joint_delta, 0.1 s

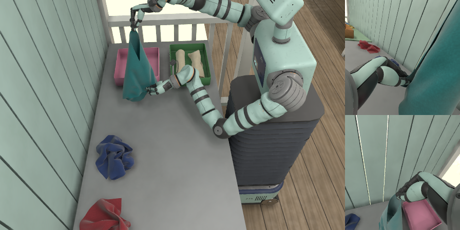R joints 108 35 -49 75 91 -122 144, 628 -40 470, 39 37 -84, 76 -65 6, 0, tips 9 36 104, 16 36 103, 3 41 106. L joints 47 4 -40 96 0 -107 167, 592 -3 173, 81 -39 -44, -44 -90 0, 0, tips 13 -33 106, 18 -42 105, 3 -41 106. Torso joints 238. Base. Camera 483 920 1067, 0 -65 -76, -100 2 -2

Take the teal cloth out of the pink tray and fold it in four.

Rt505512496i500495498m501496498 Lt501483494i498509496m501505497 B500500500
